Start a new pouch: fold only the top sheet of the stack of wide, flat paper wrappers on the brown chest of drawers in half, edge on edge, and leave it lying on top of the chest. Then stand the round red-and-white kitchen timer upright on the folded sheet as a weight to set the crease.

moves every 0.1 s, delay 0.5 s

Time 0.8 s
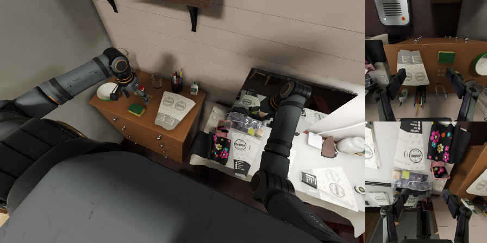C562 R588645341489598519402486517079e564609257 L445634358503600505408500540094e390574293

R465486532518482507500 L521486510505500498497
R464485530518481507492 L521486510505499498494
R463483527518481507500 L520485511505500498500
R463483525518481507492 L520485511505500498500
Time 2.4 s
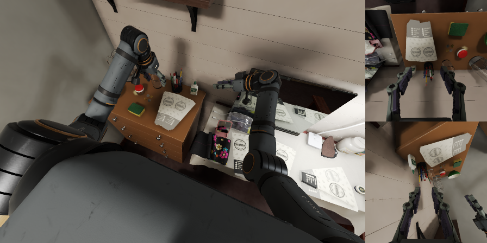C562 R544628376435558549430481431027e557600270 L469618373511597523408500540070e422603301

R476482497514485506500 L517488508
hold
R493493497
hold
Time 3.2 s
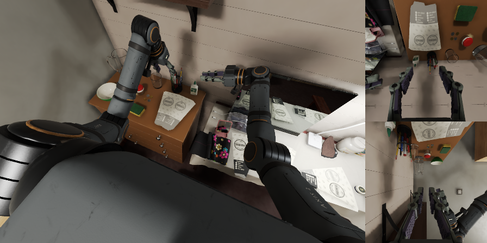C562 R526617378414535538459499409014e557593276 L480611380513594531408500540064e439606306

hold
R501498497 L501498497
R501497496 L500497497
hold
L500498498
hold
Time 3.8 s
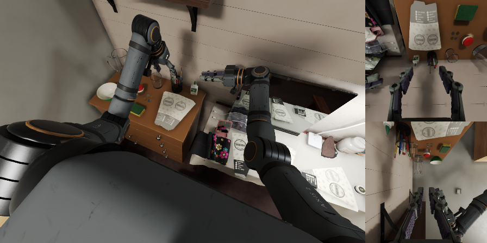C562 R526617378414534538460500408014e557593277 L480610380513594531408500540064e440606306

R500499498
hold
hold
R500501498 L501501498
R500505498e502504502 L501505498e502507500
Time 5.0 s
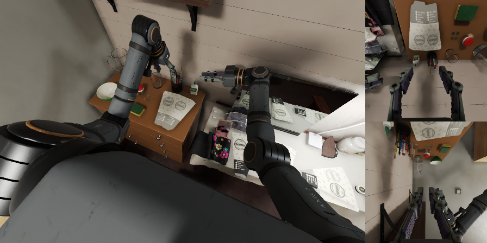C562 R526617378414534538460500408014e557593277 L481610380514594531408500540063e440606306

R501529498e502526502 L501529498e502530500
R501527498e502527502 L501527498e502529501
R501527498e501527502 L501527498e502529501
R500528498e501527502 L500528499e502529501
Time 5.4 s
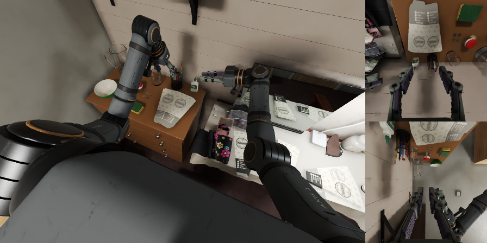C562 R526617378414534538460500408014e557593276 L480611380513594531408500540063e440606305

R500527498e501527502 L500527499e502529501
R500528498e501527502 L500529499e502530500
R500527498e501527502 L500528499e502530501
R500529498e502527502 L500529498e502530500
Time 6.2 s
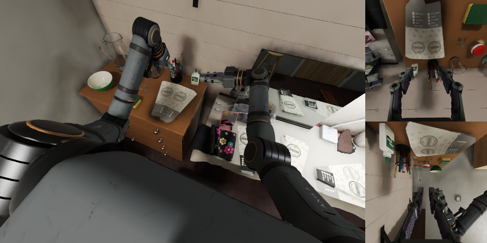C562 R526618378414534538460500408014e557593277 L480612380514594531408500540064e440606305

R500527498e501527502 L500527499e502529501
R500528498e501527502 L500528498e502529501
R500527498e501527502 L500527498e502529501
R500527498e501527502 L500527498e502529501
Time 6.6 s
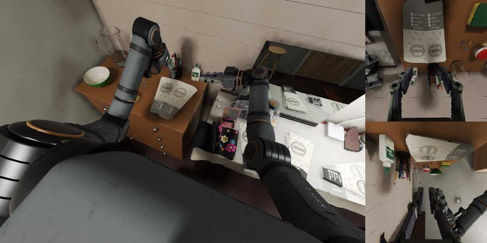C562 R526618378414534538460500408014e557593277 L481612380513594531408500540064e440606305

R500528498e501527502 L500528499e502529500
R500528498e501527502 L500528499e502529500
R500528498e501527502 L500528499e502529500
R501526498e501527502 L501526499e502529501
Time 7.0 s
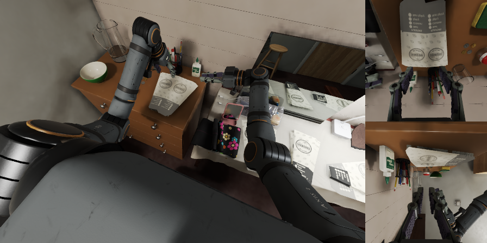C562 R526618378414534538460500408014e557593277 L480612380514594531408500540064e440606305

R501522498e501527502 L501523499e503528503
R501517498e501524502 L501518499e503524504
R500512498e501516502 L500512498e502517503
R500506498
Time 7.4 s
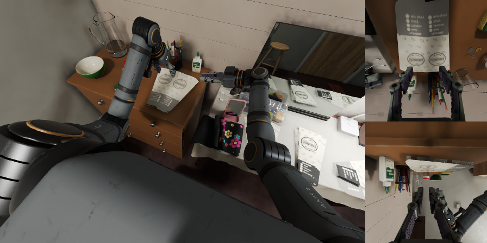C562 R526618378414534538460500408014e557593277 L480612380513594531408500540063e440606305

L500501498
hold
hold
hold
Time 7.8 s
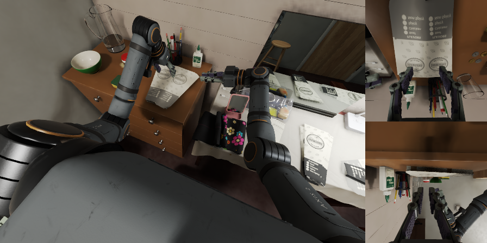C562 R526617378414534538460500408014e557593277 L481611380514594531408500540064e440606306

hold
hold
L501507500498500501500
L501515501496500502500
L502522503494500503500
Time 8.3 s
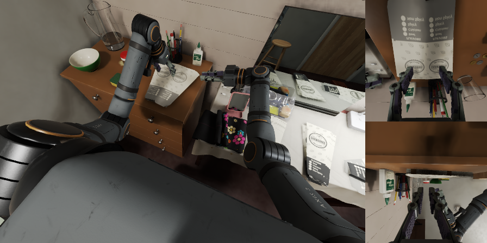C562 R526616378414534538460500408014e557593277 L481610380513594531408500540063e440605306

L502525503493500503500
L502526503492499503500
L502524502493499503500
L502518501495500503500
L501510500497500502500
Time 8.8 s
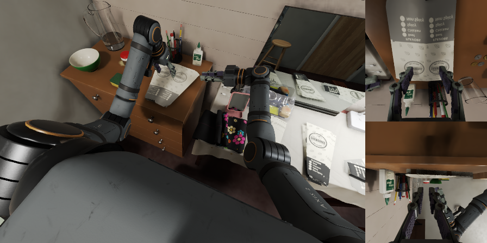C562 R526616378414534538460500408014e557593277 L481613380512595529408500540063e441606306

hold
hold
hold
hold
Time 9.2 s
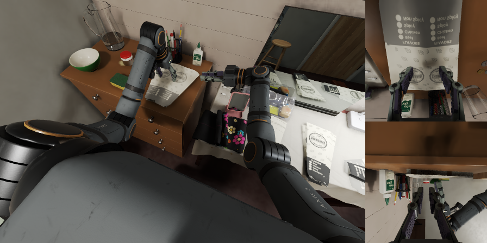C562 R526616378414534538460500408014e557593277 L481621382509597521408500539064e445606306

L500502499
L499505499
L499507499
L499506499
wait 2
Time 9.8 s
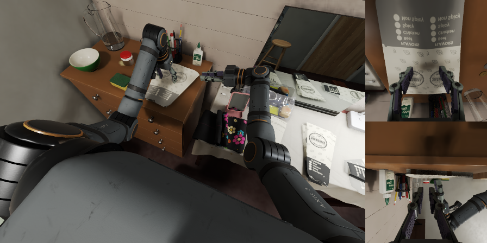C562 R526616378414534538460500408014e557593277 L481622382508598519408500539064e447606306

hold
R500499499 L500501499500500500492
L500500499
hold
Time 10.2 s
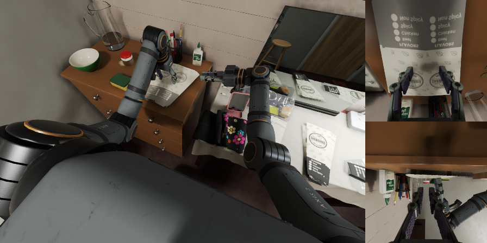C562 R526616378414534538460500408014e557593277 L481624382508598519408500539064e447607306

hold
L500501499500500500494
hold
L500501499500500500490
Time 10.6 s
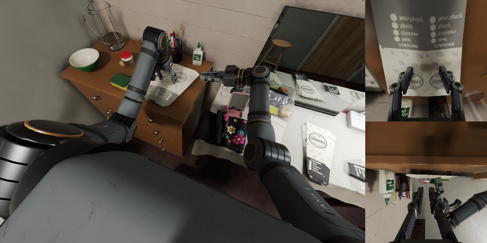C562 R526616378414534538460500408014e557593277 L481624382508598519408500539062e446607306

hold
hold
hold
L500501499
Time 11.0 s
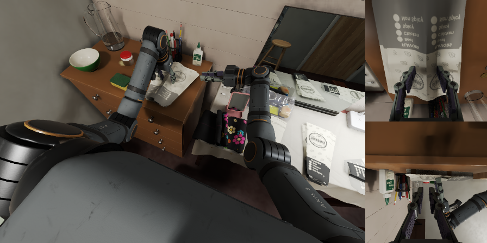C562 R526616378414534538460500408014e557593277 L481624382508598519408500539051e446607306

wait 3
L500500498
hold
hold
L500500499
hold
hold
L500499499
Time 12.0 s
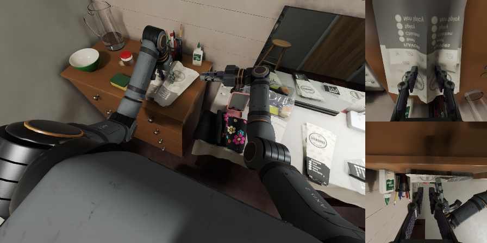C562 R526616378414534538460500408014e557593277 L481624382508598519408500539042e446607306

hold
L500498499
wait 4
L500499498500500500497
hold
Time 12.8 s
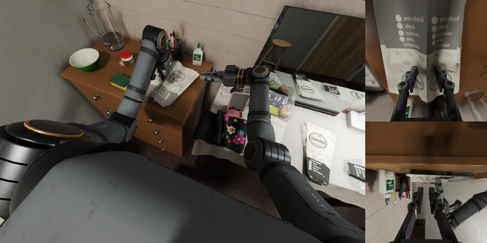C562 R526616378414534538460500408014e557593277 L481623382508598519408500539042e446607306

hold
hold
hold
hold
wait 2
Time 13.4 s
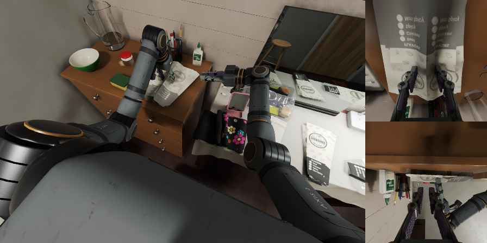C562 R526616378414534538460500408014e557593277 L481623382508598519408500539041e446607306

L500498499501500500492
hold
hold
L501498499500500500500
L501499499
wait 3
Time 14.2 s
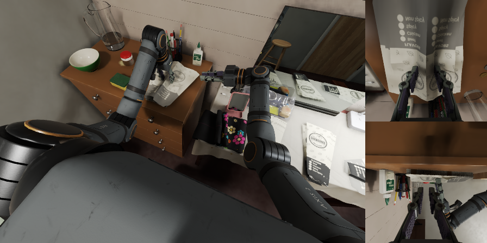C562 R526616378414534538460500408014e557593277 L481623382508598520408500539037e446607306

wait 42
L500499499500500500495
L500498499
hold
hold
hold
hold
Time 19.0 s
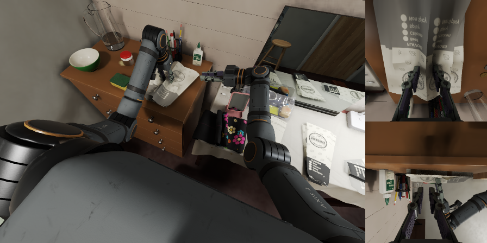C562 R526616378414534538460500408014e557593277 L481623382508598519408500539031e446607306

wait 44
L500499499500500500494
hold
hold
hold
hold
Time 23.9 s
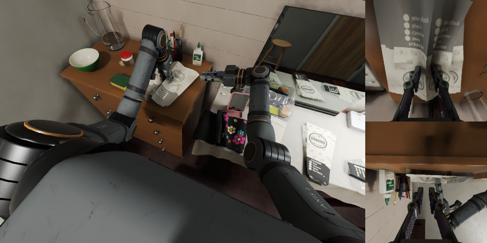C562 R526616378414534538460500408014e557593277 L481623382508598519408500539026e446607306

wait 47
L501499498501500500490
L501498498501500500490
L501498499500500500490
L500498499
hold
hold
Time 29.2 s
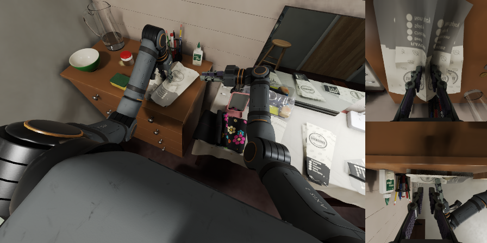C562 R526616378414534538460500408014e557593277 L481623382508598519408500539021e446606306

hold
L500499499500500500496
hold
hold
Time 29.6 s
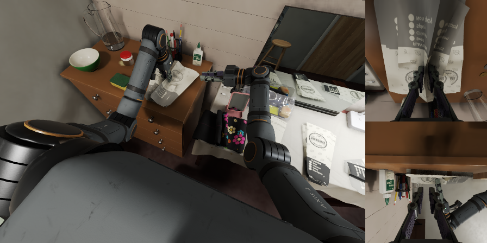C562 R526616378414534538460500408014e557593277 L481623382509598519408500539011e446607306

hold
L501499499501500500495
hold
hold
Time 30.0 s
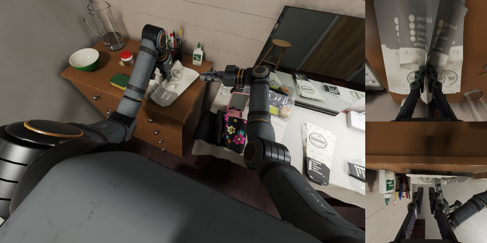C562 R526616378414534538460500408014e557593277 L481623382509598519408500539004e446606306

hold
hold
hold
L500498499
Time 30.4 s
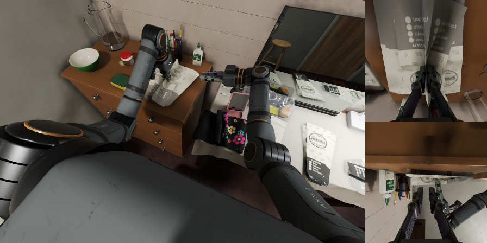C562 R526616378414534538460500408014e557593277 L481623382509598519408500539002e446606306

L500497499
L500494498501500500500
L500490498502500499500
L500485498505500498500
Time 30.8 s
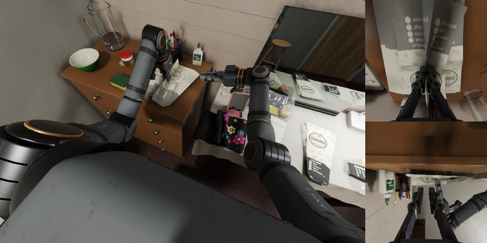C562 R526616378414534538460500408014e557593277 L481623382509598520408500539001e446607306

L500480498507500498500
L500476497508500497500
L500474497510500496500
L500474497510500496500
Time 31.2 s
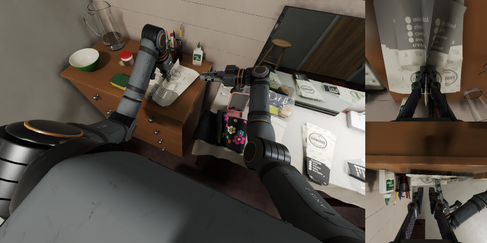C562 R526616378414534538460500408014e557593277 L481622382509598520408500539001e446606306

L500476498509500496500
L500481498507500497500
L500488498
hold
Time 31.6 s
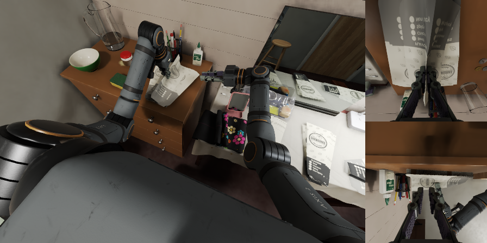C562 R526616378414534538460500408014e557593277 L481617382511596527408500539001e444606306

hold
hold
hold
hold
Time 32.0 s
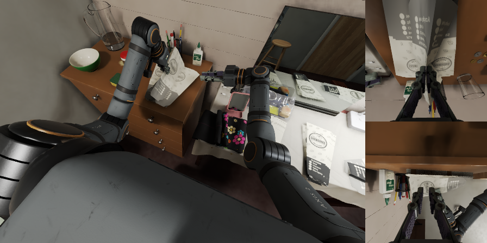C562 R526616378414534538460500408014e557593277 L481610381515592535408500539001e439606305

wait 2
L501498499499500499500
L502495499497502494500
L504491498495503488500
L505488497492504482500
L507488495490504478500
L509489494489505476500
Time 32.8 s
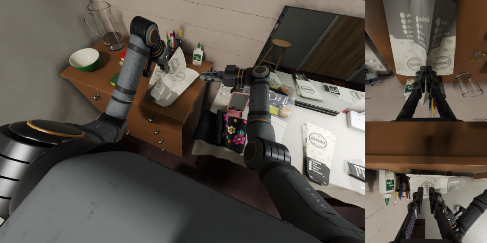C562 R526616378414534538460500408014e557593277 L481609381515592536408500539001e438606305

L511492493488505475500
L512494494488505475500
L513496494487505476500
L513498494487505476500
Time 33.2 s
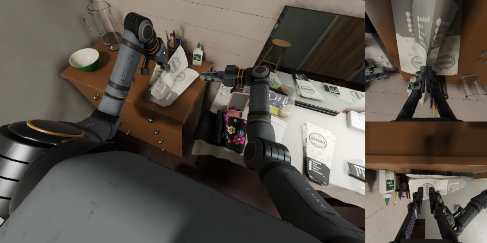C562 R526616378414534538460500408014e557593277 L482607381527591531410512542001e432603307

L513499494487504476500
L512501494487504477500
L511501495487503477500
L511502495487503477500
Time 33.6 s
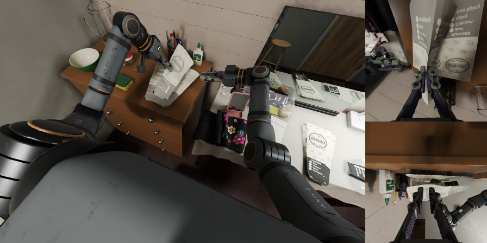C562 R526616378414534538460500408014e557593277 L485605379550585518419539543001e422597308

L510503496487503477500
L509505496487503478500
L507506496487503479500
L505507497488502482500
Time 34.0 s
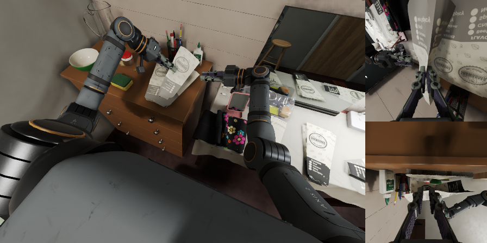C562 R526616378414534538460500408014e557593277 L489606378570571504433563539001e418595307

L503506498490501485500
L502504498493500490500
L501502498
hold
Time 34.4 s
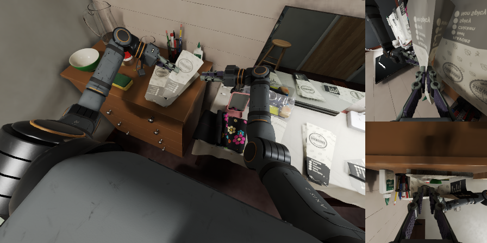C562 R526616378414534538460500408014e557593277 L492607377585552492452582531001e418596306

L501499498500500499500
L500499499
hold
L500499499
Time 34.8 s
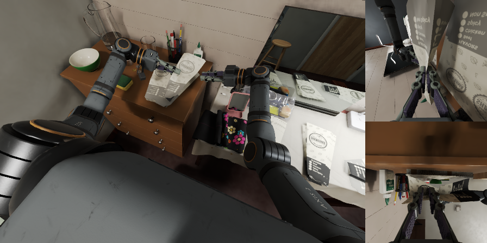C562 R526616378414534538460500408014e557593277 L493609377592537487466591522001e421598306

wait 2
L497502500
L492505502
L488509504
L486512505
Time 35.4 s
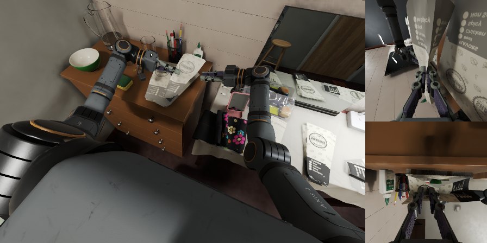C562 R526616378414534538460500408014e557593277 L493609377592536486467592522001e421598306

L485514505500500501500
L485516505500500502500
L487517504501500503500
L488517504501500504500
L491517503501500504500
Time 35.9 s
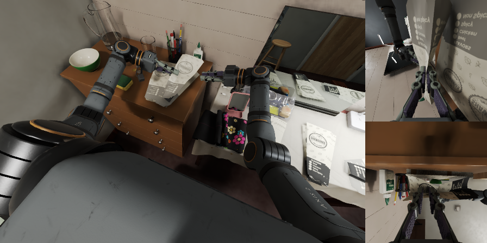C562 R526616378414534538460500408014e557593277 L490611378592536486467592522001e421598306

L493516502501500504500
L495514501
L497511500500499503500
L498507499500499503500
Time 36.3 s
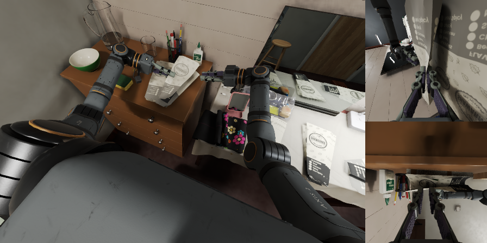C562 R526616378414534538460500408014e557593277 L486617380592538486466591522001e421598307

hold
hold
hold
hold
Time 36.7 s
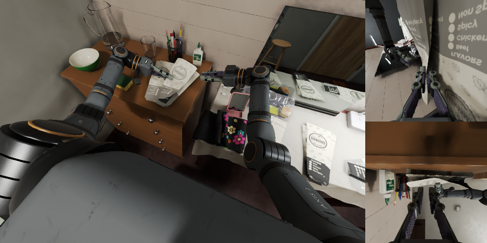C562 R526616378414534538460500408014e557593277 L484622381590541487463590523001e422598307

hold
hold
R499499499
R492499503 L502499498
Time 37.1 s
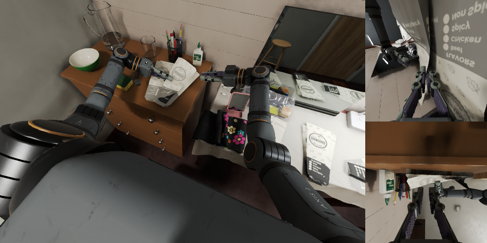C562 R526616378414534538460500408014e557593277 L483623381589543487460589522001e422598307

R483500509501500499500 L503498498
R476502514 L504499497
R473504516 L504499497
R473506514 L504499497
R474507511500500500500
R477509507
R479510503
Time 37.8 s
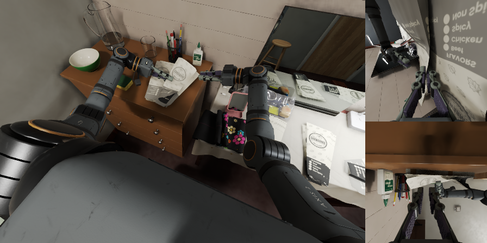C562 R523617380414534538460500408014e556592278 L484623381589543487460589522001e422598307

R485511499
R490511496
R494509495
R497506494
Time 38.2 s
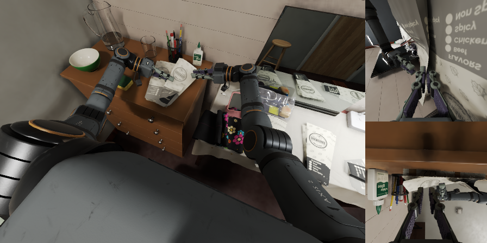C562 R515619384414534537460500408014e555585282 L485623380589543487460589522001e422598306

R498504495
R499503495
hold
hold
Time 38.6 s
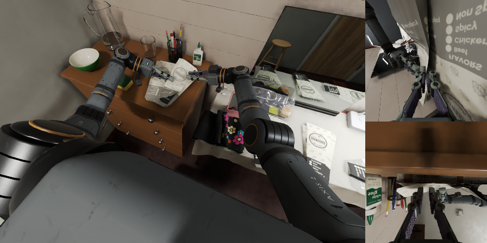C562 R510623385414534537460500408014e554581285 L485623380589543487460589522001e422598306

hold
L500498499500500500510
L501496499500500500508
R500500497 L501493498500500500518
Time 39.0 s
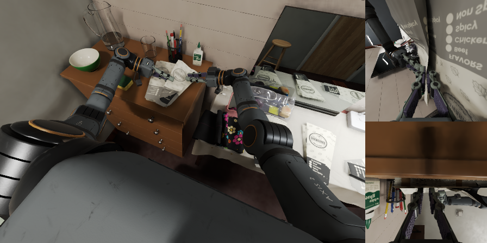C562 R509625384414534538460500408014e553582285 L485623380589543487460589522001e422598307

L501491497
L500491497501500500513
L498493498
L494494499
L489495500
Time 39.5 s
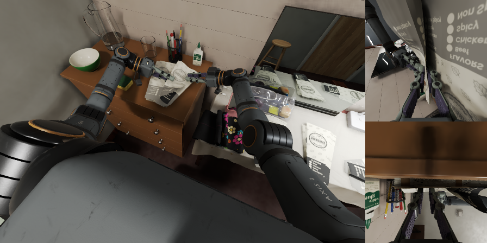C562 R509625384414534538460500408014e553582285 L485623380589543487460589522009e423598307

L484495501
L480493502
L478489502
L478480502
